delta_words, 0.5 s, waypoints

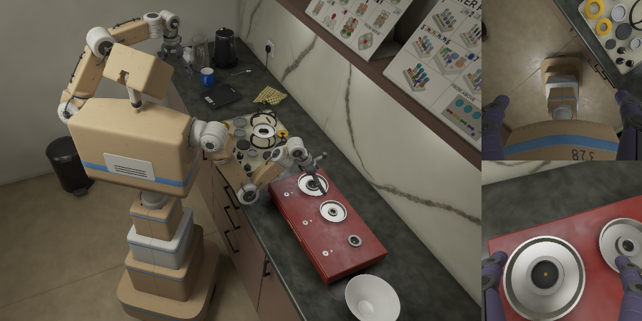R 382 1185 1049, 57 82 2, 5 -1 -100, 126, tips 0 -75 145, 0 75 146. L -258 878 1370, 0 100 0, 97 0 -23, 126, tips 0 75 146, 0 -74 147. Base. Camera 1333, 2 72 70, 100 -3 0

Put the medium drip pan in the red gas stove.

R left 83 down 11 away 184 tipaway 1 ccw 20t500500500i500499500 L right 0 tipaway 0 B500500500
